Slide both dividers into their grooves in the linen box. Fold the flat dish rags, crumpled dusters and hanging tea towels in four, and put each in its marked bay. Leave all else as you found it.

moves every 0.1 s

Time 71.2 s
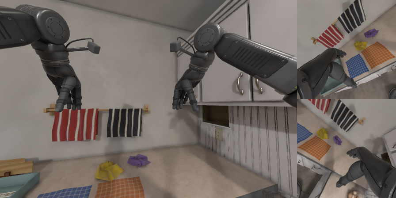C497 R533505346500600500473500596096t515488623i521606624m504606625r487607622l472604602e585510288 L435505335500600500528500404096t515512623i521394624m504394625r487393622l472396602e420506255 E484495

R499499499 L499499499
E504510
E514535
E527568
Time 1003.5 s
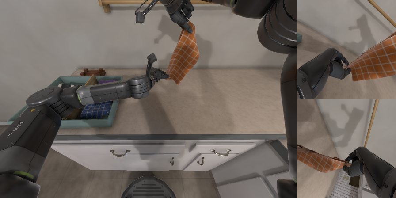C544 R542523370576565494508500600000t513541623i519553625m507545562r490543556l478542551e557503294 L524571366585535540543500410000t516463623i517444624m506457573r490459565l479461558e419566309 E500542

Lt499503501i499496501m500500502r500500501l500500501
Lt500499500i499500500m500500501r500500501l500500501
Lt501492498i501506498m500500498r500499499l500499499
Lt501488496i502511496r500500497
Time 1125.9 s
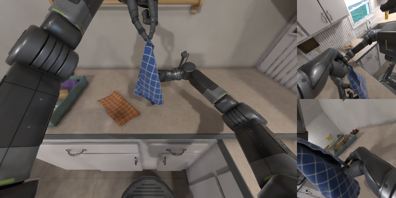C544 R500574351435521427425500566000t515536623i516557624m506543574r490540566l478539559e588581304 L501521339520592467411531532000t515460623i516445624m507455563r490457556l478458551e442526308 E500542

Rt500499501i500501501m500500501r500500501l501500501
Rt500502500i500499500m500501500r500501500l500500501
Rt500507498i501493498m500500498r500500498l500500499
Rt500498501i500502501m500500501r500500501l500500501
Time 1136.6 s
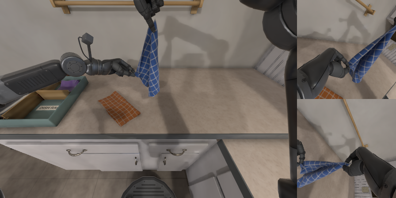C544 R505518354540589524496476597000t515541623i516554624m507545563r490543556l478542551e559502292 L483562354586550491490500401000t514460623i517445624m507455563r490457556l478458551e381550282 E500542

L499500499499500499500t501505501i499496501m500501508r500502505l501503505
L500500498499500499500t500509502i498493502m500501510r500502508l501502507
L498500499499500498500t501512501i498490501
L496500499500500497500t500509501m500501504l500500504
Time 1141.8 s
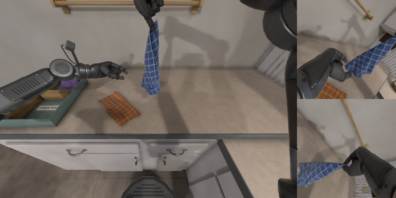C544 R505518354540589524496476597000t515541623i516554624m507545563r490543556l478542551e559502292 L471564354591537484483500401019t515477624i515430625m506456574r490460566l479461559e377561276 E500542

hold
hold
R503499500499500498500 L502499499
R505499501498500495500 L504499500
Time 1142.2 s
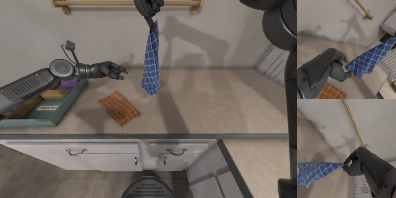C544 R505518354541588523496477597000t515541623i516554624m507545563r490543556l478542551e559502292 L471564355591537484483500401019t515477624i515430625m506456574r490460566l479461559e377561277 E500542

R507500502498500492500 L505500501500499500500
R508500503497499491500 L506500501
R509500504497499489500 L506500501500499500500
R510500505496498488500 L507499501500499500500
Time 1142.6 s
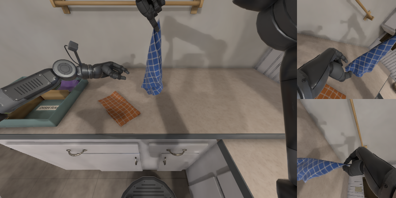C544 R508518356552583520492482598000t515541623i516554624m507545563r490543556l478542551e556502292 L473565355592537485484500401019t515477624i515430625m506456574r490460566l479461559e377561278 E500542

R510500505496498487500 L507500502500498500500
R510500505496498487500 L508500502
R510501505496499487500 L508500501
R510501505496499487500 L507500501500499500500
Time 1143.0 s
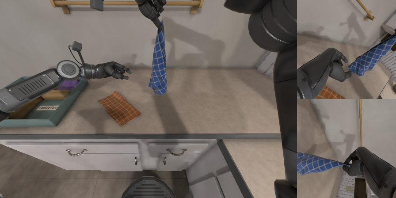C544 R512519358566574516487489599000t515541623i516554624m507545563r490543556l478542551e554502293 L476565357592537487486500401019t515477624i515429625m506456574r490460566l479461559e378560279 E500542

R511501505496499487500 L507500501
R511500505497498487500e493500498 L507500501500498500500
R511500505497498488500e493499498 L508500502e503495504
R511500505496499488500e494502500 L508500501
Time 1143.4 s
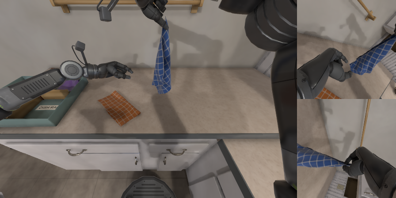C544 R516518360576564515484496599000t515541623i516554625m507545563r490543556l478542551e551502292 L478565357592537488488500401019t515477624i515429625m506456574r490460566l479461559e379559280 E500542

R511501504496499488500e495505505 L508499501500499500500
R511502505496499487500e497509508 L507501502
R510502505496498487500e498511509 L507501502500498500500
R511501505496498487500e498510509 L507500502
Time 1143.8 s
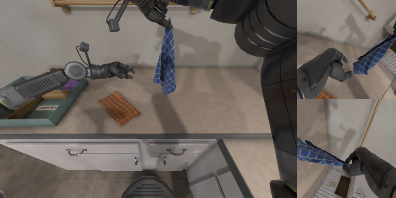C544 R520519363586549513483505598000t515541623i516554624m507545563r490543556l478542551e550505294 L480566359592537490489500401019t515477624i515429625m506456574r490460566l479461559e380557282 E500542

R511501504496499487500e498509507 L507500501
R511500504496499487500e499508506 L507500501500499501500
R510501504496499488500e499507505 L507500501
R510501504496499489500 L507499501501499500500
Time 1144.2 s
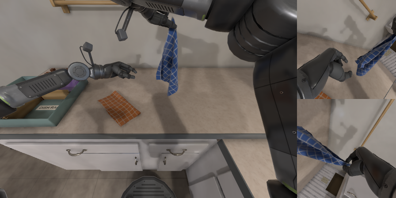C544 R524519365593535512483514598000t515542623i516554625m507545563r490543556l478542551e550508297 L483566360592537491490499400019t515477624i515429625m506456574r490460566l479461559e382556283 E500542

R509501503497499491500 L506499501500499500500
R507501502498499493500 L504499500500499500500
hold
R502499499
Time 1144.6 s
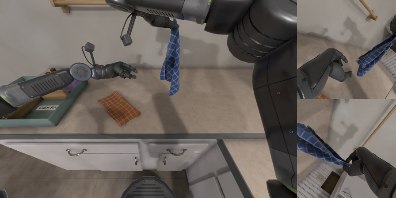C544 R526519366595527512483517597000t515542623i516554625m507545563r490543556l478542551e550508297 L484566360593537492491500400019t515477624i515429625m506456574r490460566l479461559e382555284 E500542

hold
hold
hold
hold
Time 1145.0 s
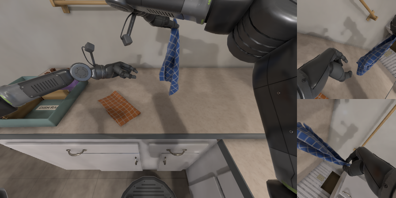C544 R526519366595527512483517597000t515542623i516554625m507545563r490543556l478542551e550508297 L484566360593537492491500400019t515477624i515429625m506456574r490460566l479461559e382555284 E500542

hold
hold
hold
hold
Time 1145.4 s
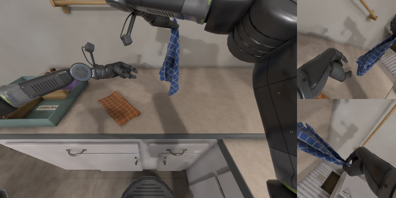C544 R526519366595527512483517597000t515542623i516554625m507545563r490543556l478542551e550508297 L484566360593537492491500400019t515477624i515429625m506456574r490460566l479461559e382555284 E500542

hold
hold
hold
hold
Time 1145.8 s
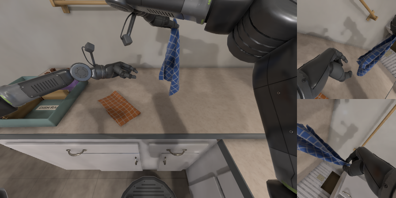C544 R526519366595527512483517597000t515542623i516554625m507545563r490543556l478542551e550508297 L484566360593537492491500400019t515477624i515429625m506456574r490460566l479461559e382555284 E500542

hold
hold
hold
hold
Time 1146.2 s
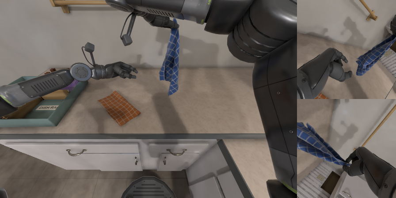C544 R526519366595527512483517597000t515542623i516554625m507545563r490543556l478542551e550508297 L484566360593537492491500400019t515477624i515429625m506456574r490460566l479461559e382555284 E500542

hold
hold
hold
hold
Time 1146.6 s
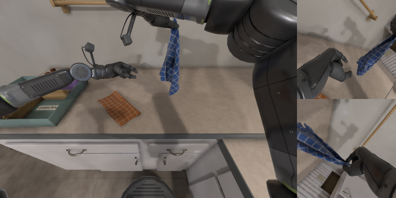C544 R526519366595527512483517597000t515542623i516554625m507545563r490543556l478542551e550508297 L484566360593537492491500400019t515477624i515429625m506456574r490460566l479461559e382555284 E500542

hold
hold
hold
hold
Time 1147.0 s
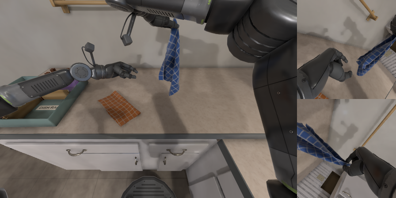C544 R526519366595527512483517597000t515542623i516554625m507545563r490543556l478542551e550508297 L484566360593537492491500400019t515477624i515429625m506456574r490460566l479461559e382555284 E500542

hold
hold
hold
hold
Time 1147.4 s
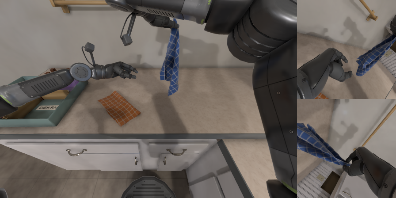C544 R526519366595527512483517597000t515542623i516554625m507545563r490543556l478542551e550508297 L484566360593537492491500400019t515477624i515429625m506456574r490460566l479461559e382555284 E500542

hold
hold
hold
hold
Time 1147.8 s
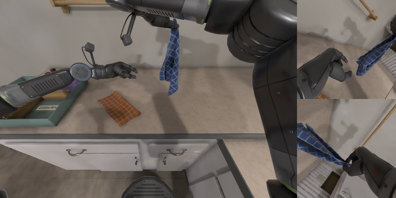C544 R526519366595527512483517597000t515542623i516554625m507545563r490543556l478542551e550508297 L484566360593537492491500400019t515477624i515429625m506456574r490460566l479461559e382555284 E500542

hold
hold
hold
hold
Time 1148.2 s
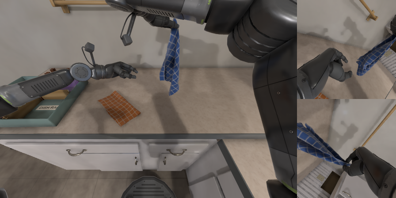C544 R526519366595527512483517597000t515542623i516554625m507545563r490543556l478542551e550508297 L484566360593537492491500400019t515477624i515429625m506456574r490460566l479461559e382555284 E500542

hold
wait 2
R504499498498500499500 L503499498
R506499497495500498500 L505499498
R509499496491501497500 L508499497
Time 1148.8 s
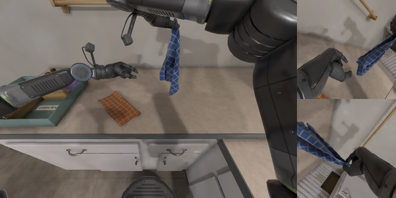C544 R527519366596527511483520596000t515542623i516554625m507545563r490543556l478542551e551508297 L484567360593537492491500400019t515477624i515429625m506456574r490460566l479461559e382555284 E500542

R510499495489501496500 L509499497
R511500494487501496500 L510500496
R512500493486501495500 L510500496
R513500494486501495500 L511500496
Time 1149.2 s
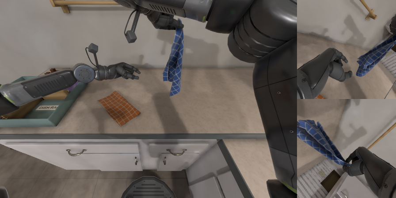C544 R530519364597523507485534593000t515542623i516554625m507545563r490543556l478542551e551509298 L487567359592537492491500400019t515477624i515429625m506456574r490460566l479461559e383554286 E500542

R513499494486501495500 L511499496
R513500494486501495500e498497497 L511500495
R513500493486501495500e497496497 L511499495501500500500
R513499493486501495500 L511500495
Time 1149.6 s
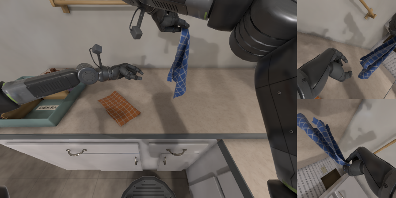C544 R535519362599516501490554583000t515542623i516554625m507545563r490543556l478542551e551508297 L491567358593537492491500400019t515477624i515429625m506456574r490460566l479461559e385552287 E500542

R512499493486501495500 L511500496
R512499494486501496500 L511500496e506489505
R512500494487501496500e497497497 L510500497e505490504
R510500495490501497500e496495496 L508499497e504492503
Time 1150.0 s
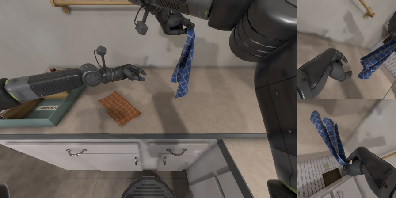C544 R540519360599510497495570572000t515542623i516554625m507545563r490543556l478542551e550508297 L495567357593537492491500400019t515477624i515429625m506456574r490460566l479461559e387548288 E500542

R507499495493501497500e496496496 L506500497e503497502
Re497499499 Le502498501
R502499498
R502500499 L502500499
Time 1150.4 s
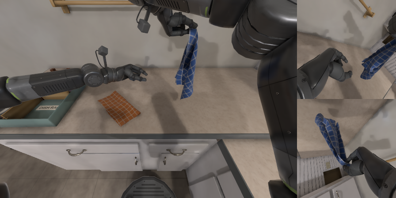C544 R541519359600507496498574567000t515542623i516554625m507545563r490543556l478542551e549506296 L496568357593537492491500400019t515477624i515429625m506456574r490460566l479461559e387547289 E500542

hold
hold
hold
hold
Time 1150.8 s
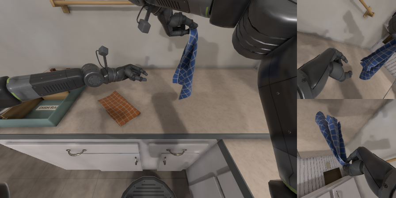C544 R541519359600507496498574567000t515542623i516554625m507545563r490543556l478542551e550506296 L496568357593537492491500400019t515477624i515429625m506456574r490460566l479461559e387547289 E500542

hold
hold
hold
hold
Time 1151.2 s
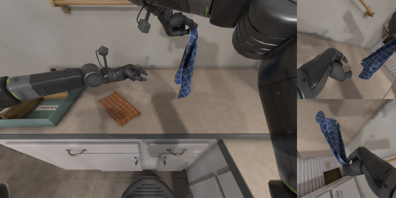C544 R541519359600507496498574567000t515542623i516554625m507545563r490543556l478542551e550506296 L496568357593537492491500400019t515477624i515429625m506456574r490460566l479461559e387547289 E500542

hold
hold
hold
hold
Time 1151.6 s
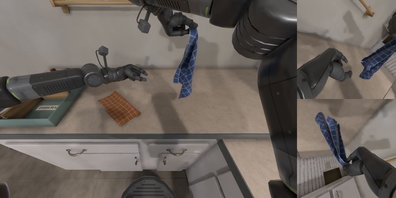C544 R541519359600507496498574567000t515542623i516554625m507545563r490543556l478542551e550506296 L496568357593537492491500400019t515477624i515429625m506456574r490460566l479461559e387547289 E500542

hold
hold
hold
hold
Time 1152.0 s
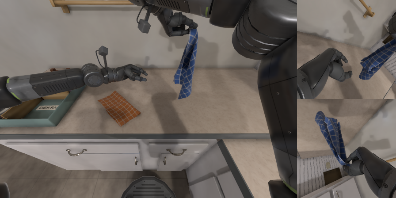C544 R541519359600507496498574567000t515542623i516554625m507545563r490543556l478542551e550506296 L496568357593537492491500400019t515477624i515429625m506456574r490460566l479461559e387547289 E500542

hold
hold
hold
hold
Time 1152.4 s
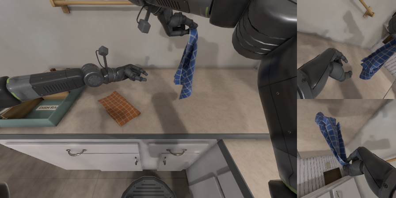C544 R541519359600507496498574567000t515542623i516554625m507545563r490543556l478542551e550506296 L496568357593537492491500400019t515477624i515429625m506456574r490460566l479461559e387547289 E500542

hold
hold
hold
hold
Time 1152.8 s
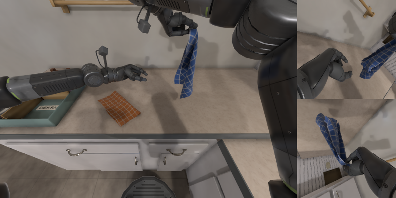C544 R541519359600507496498574567000t515542623i516554625m507545563r490543556l478542551e550506296 L496568357593537492491500400019t515477624i515429625m506456574r490460566l479461559e387547289 E500542

hold
hold
hold
hold
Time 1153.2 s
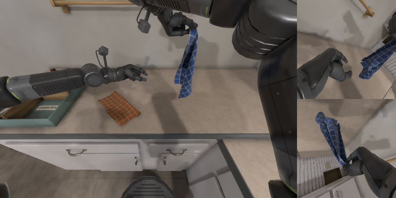C544 R541519359600507496498574567000t515542623i516554625m507545563r490543556l478542551e550506296 L496568357593537492491500400019t515477624i515429625m506456574r490460566l479461559e387547289 E500542

hold
hold
hold
hold
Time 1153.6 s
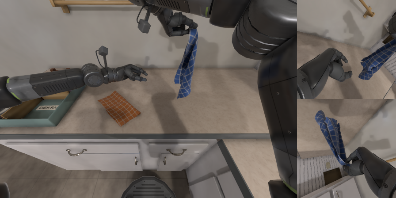C544 R541519359600507496498574567000t515542623i516554625m507545563r490543556l478542551e550506296 L496568357593537492491500400019t515477624i515429625m506456574r490460566l479461559e387547289 E500542

R500499498501498501500 Lt500499500
R498499497502496501500e503493495 L502498499i499501500
R496498495503494502500 Lt500496500i500503500m500500499r500500499
R495498494504493503500 L502498500t500499500i500501500m501500500r499500500
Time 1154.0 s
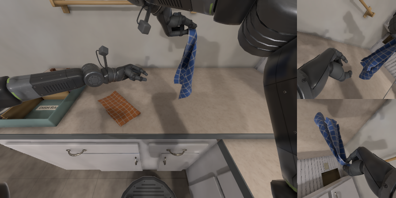C544 R540519359600508500494572569000t515542623i516554625m507545563r490543556l478542551e551504294 L496568357593537492491500400017t515475624i515430625m506456574r490460566l479461559e387547289 E500542

R493498493505491504500 L502499500500501500500t500497500i500503500
R493498494506490504500 L503499501t500501500i499500500
R492499494506490504500 L503499501500501499500
R493499494506491504500 L503498501500501499500t500501500i500501500m499500500r501500500
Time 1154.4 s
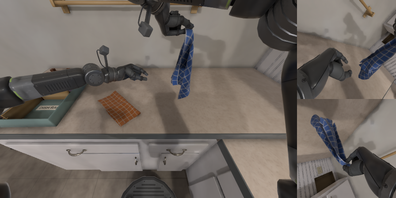C544 R537519357598512514481567572000t515542623i516554625m507545563r490543556l478542551e557502292 L497568357593537491490500400015t515474624i515431625m507456574r489460566l479461560e388548290 E500542

R492498493506491504500 L502498501i500501500
R492498493506490504500 L502499501500501500500i501500500
R493499493505490504500 L502499501t500496499i500504499m500500499r500500499
R493499494505490504500 L503499501500501499500t500501500i499500500m501500500r499500500
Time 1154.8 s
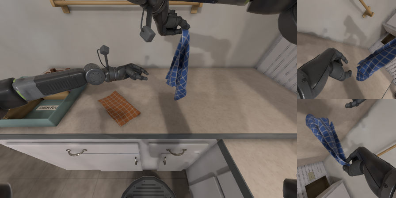C544 R533519356595516528469560574000t515542623i516554625m507545563r490543556l478542551e562500290 L497568358593536490489500401015t515474624i516432625m506456574r490460566l479461560e389550291 E500542

R493499494506490504500e513495493 L503498501500501499500t500496499i500504499m500500499
R493499494506490504500 Lt500500501i500500501m500500501r500500501
R494499494506491504500 L502498501500501500500t501497500i501503500m499500500r501500500
R494498494505492504500 L502499500500501500500t501491498i501509498m500500498r500500497l500500498
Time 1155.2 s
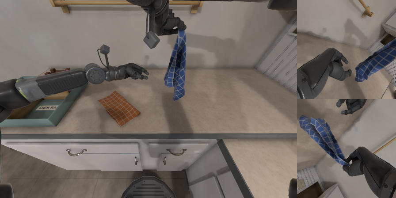C544 R530519355590518540457553573000t515542623i516554625m507545563r490543556l478542551e567498288 L498567359593535489488500401012t515472624i515434625m506456574r490460566l479461560e389552291 E500542

R495498495504493503500 L503499500t500501500i500499500m500500501r500501500l500501500
R496499496503495502500 L502499500m500500501r500500501
R499499497502497502500 Ll500500501
R501499498501499501500
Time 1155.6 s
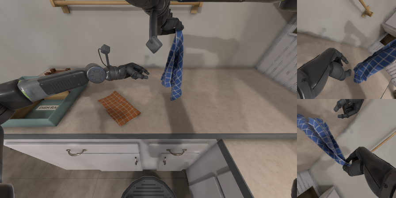C544 R527519354586519548449547572000t515542623i516554625m507545563r490543556l478542551e570498287 L498567359593535488487500401012t515472624i516434625m506456574r490460566l478461559e389553292 E500542

hold
hold
hold
hold
